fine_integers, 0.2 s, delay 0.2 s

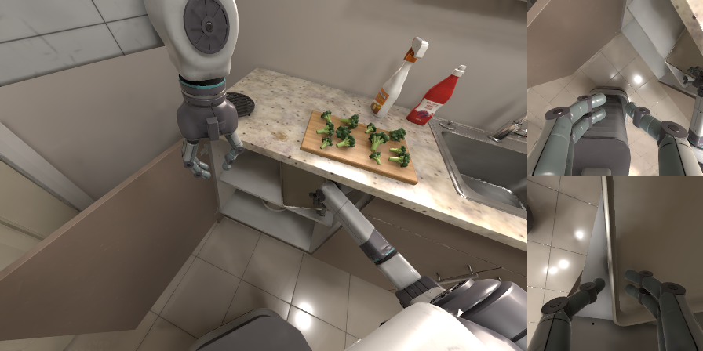R 492 -523 33, 14 -6 -99, 90 -41 15, 27, tips 0 -22 145, 12 21 147, -12 21 147. L 484 -68 482, 0 0 -100, 0 -100 0, 26, tips 0 22 146, 12 -21 147, -12 -21 147. Camera 228 -37 760, 56 -32 -76, -38 -92 11
49198,-52262,3288,25392,16270,1252,2653,0,-2240,14530,1151,2122,14660,-1152,2122,14660,48378,-6764,48178,-31387,-6,32,2580,0,2209,14565,1152,-2081,14682,-1152,-2081,14682

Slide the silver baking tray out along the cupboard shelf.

49126,-52284,1762,25370,16262,1274,2630,0,-2245,14591,1152,2106,14693,-1151,2106,14693,48367,-6753,48179,-31388,-5,42,2598,0,2185,14583,1151,-2115,14692,-1151,-2115,14692
